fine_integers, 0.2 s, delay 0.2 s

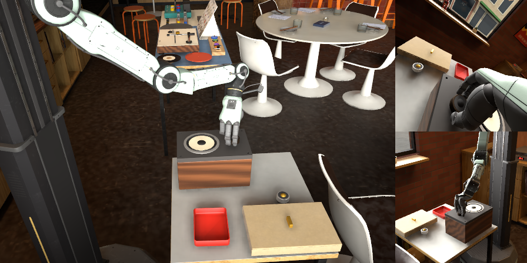R 518 333 181, 0 0 -100, -9 -100 0, 45, tips 20 23 149, 31 87 150, 8 87 150, -13 49 79. Base. Camera 635 -794 942, -19 82 -54, 98 22 -2
51842,33346,18142,-31350,1459,-57,4472,1968,2334,14859,3086,8692,15005,794,8740,14975,-1332,4869,7938,0,0,0

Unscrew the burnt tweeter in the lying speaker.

51832,33343,18142,-31376,907,-52,2725,2014,3148,14717,3052,8175,14876,795,8284,14857,-1331,4869,7794,-2,0,0
